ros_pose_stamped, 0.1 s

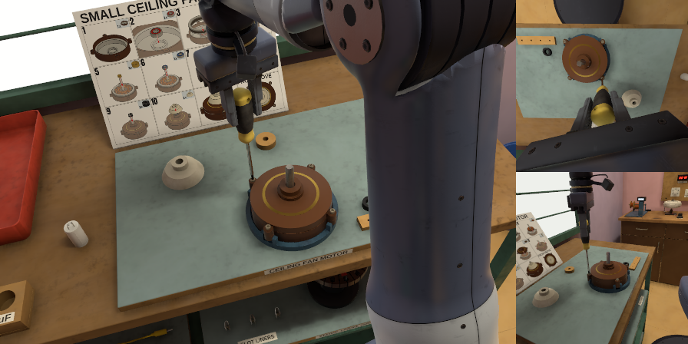R 508 -46 235, 0 -1 -100, 2 100 -1, 33. Base. Camera 22 190 674, 61 -31 -73, -53 -84 -8
pose: {position: {x: 0.5082, y: -0.0459, z: 0.2348}, orientation: {x: 0.011, y: 1.000, z: -0.003, w: 0.000}}
gripper: {position: 0.0332}
base: {forward: 0.0000, left: 0.0000, turn_left: 0.000}

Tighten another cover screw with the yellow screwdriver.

pose: {position: {x: 0.5095, y: -0.0451, z: 0.2334}, orientation: {x: 0.269, y: 0.963, z: -0.002, w: 0.003}}
gripper: {position: 0.0240}
